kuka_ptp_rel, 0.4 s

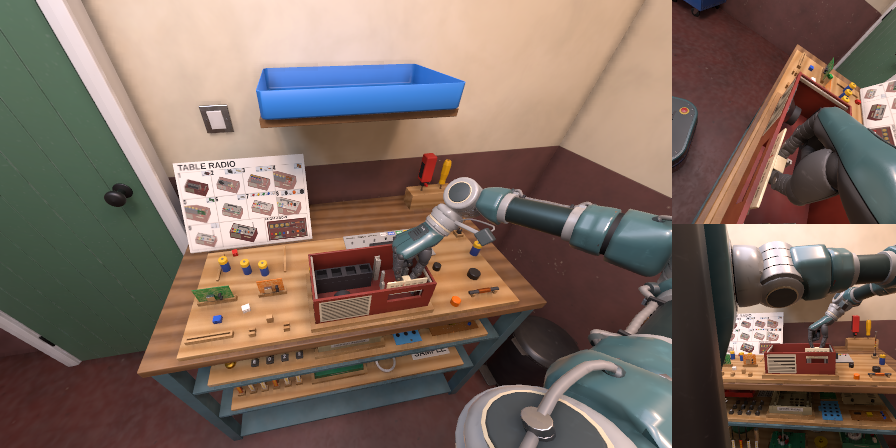R joints 53 97 -67 101 132 -68 -74, 364 -385 148, -11 7 -99, 37 93 3, 4, tips 16 34 124, 16 62 125, 7 45 63, -10 43 56, -22 42 51. Torso joints 719. Base. Head -31 40. Camera 125 -49 630, 66 -39 -64, -51 -86 0

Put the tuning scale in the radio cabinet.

PTP_REL {A1 3.37, A2 0.74, A3 -3.86, A4 1.56, A5 -1.16, A6 2.25, A7 -0.64}
GRIP(0.0)
